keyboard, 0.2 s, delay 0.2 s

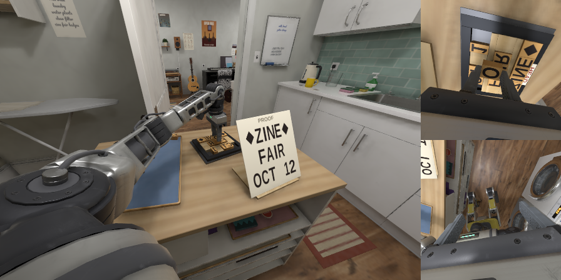R 299 -15 -21, 0 100 0, 71 0 -71, 110. L 30 337 579, 6 100 2, -43 1 90, 39. Base. Head 45 32. Camera 414, 0 52 85, 100 0 0

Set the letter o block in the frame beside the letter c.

L> d26 f3 w3 q1 x6
